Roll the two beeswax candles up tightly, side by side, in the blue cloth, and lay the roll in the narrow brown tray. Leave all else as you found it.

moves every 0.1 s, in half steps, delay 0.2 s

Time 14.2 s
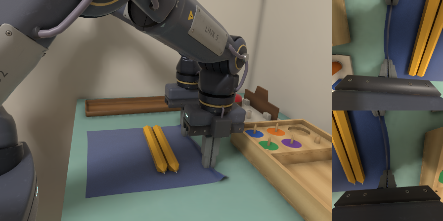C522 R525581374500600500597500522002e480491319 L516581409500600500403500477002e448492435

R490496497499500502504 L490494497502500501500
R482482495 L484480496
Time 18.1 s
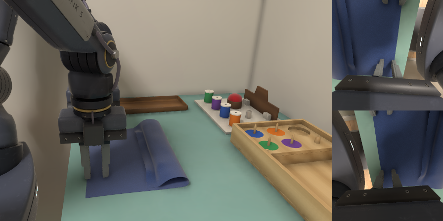C522 R470580362500600500597500523022e454472303 L462580397500600500403500477022e412473433

R498504499 L498502499
R498510499 L496508500
R499514497 L496512500
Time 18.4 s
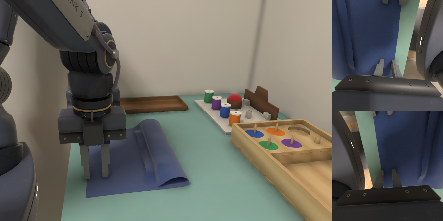C522 R470580362500600500597500523022e454472303 L461580397500600500403500477022e412473433

R499512497 L496512500
L496510500
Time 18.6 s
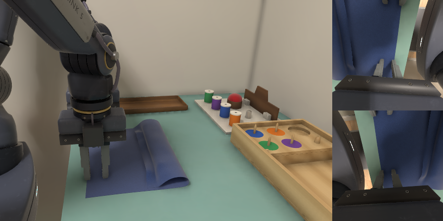C522 R470581362500600500597500523022e454472303 L461581397500600500403500477022e413473433

R499508497 L496508500
R501508498499500502493 L496506498499500502493
R503506499 L500506500
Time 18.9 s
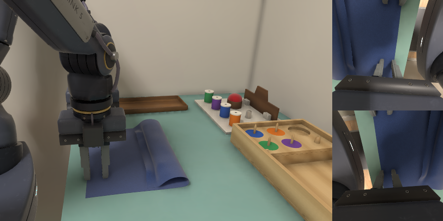C522 R470581362500600501597500523022e454472304 L461581397500600500403500477022e413473433

R504506500 L502504501
R507504499 L504504502500500500493
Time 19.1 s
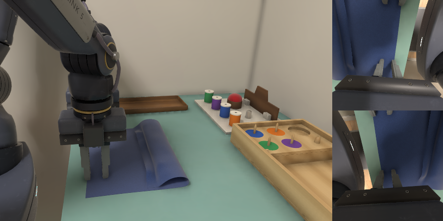C522 R470581362500600500597500523021e454472304 L461581397500600500403500477022e413473433

R505504498500500500494 L504504500500502500494
R506506501 L504506500500500500496
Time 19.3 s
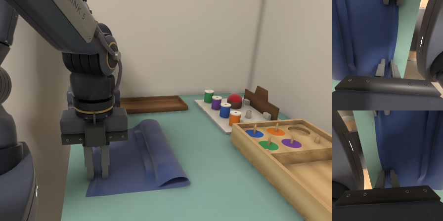C522 R470581362500600500597500523015e455472304 L462581397500600500403500477015e413473433

R504506500500500500497 L504504500500500500497
R506506501 L505504503
